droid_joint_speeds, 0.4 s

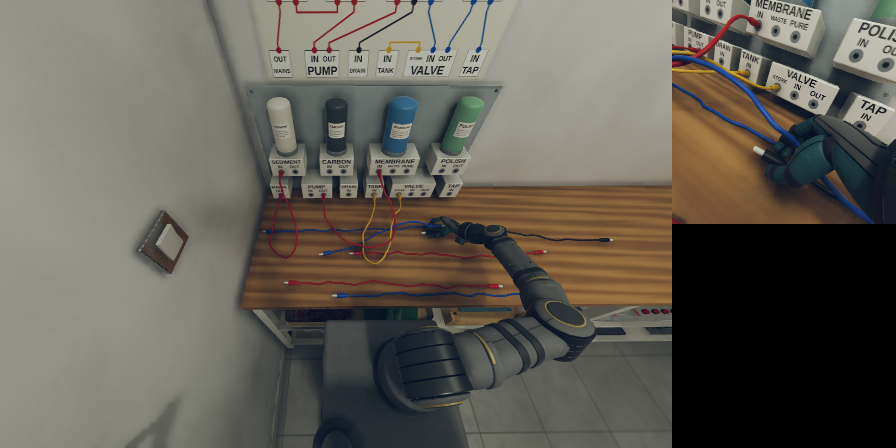R joints 84 90 68 77 -25 40 -47, 523 -212 835, 11 49 -87, 97 13 20, 20, tips 14 24 104, 20 57 106, 5 56 105. Torso joints 571. Base. Head 0 52. Camera 13 157 1536, 62 0 -79, 0 -100 0

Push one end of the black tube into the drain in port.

[0.00, 0.00, 0.00, 0.00, 0.00, 0.00, 0.00, 0.87, 0.000, 0.015, 0.002, 0.001, -0.020, 0.000, 0.000, -0.017, -0.002, 0.000, 0.000, 0.000, 0.000, 0.00, 0.00]
